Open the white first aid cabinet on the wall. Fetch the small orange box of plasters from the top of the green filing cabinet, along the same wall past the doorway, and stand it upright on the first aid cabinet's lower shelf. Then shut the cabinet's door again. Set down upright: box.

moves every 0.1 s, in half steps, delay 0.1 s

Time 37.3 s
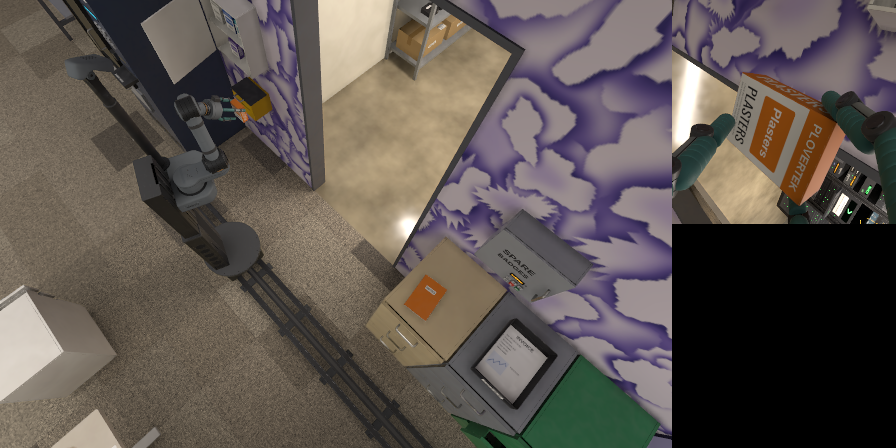C568 R362894581554564554461462584092e342804504

B483547512
B485544511
B487540510
B488535509
B489531508
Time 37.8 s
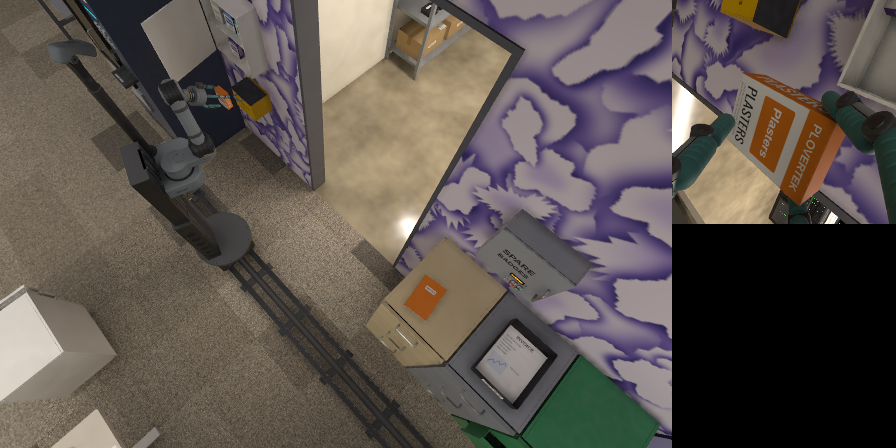C568 R338894602552564556457462582092e322804525

B492527507
B494523505
B494518504
B495514503
B498509503
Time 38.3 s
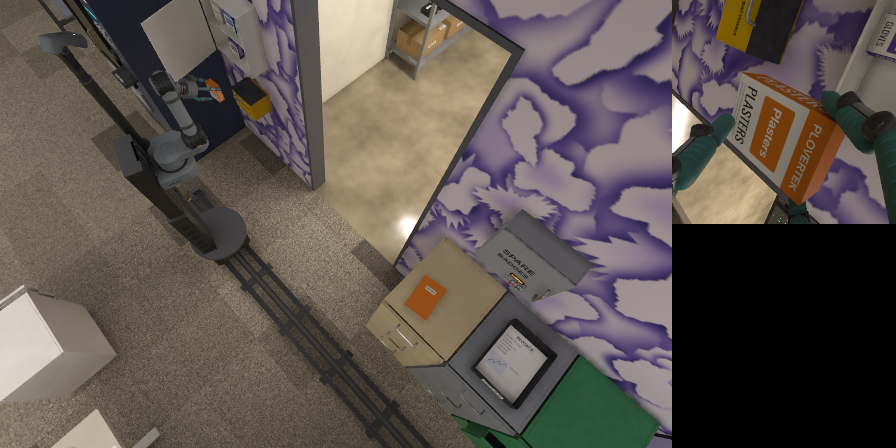C568 R325894614550564558456462581092e310804536

B499504501
hold
hold
hold
hold
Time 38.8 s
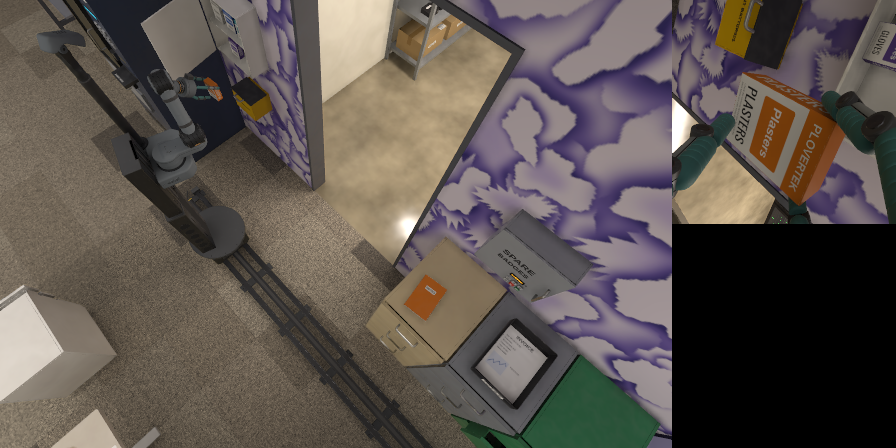C568 R323894615550564558455462581092e308804538

hold
hold
hold
R510496518
R522492541500502500500
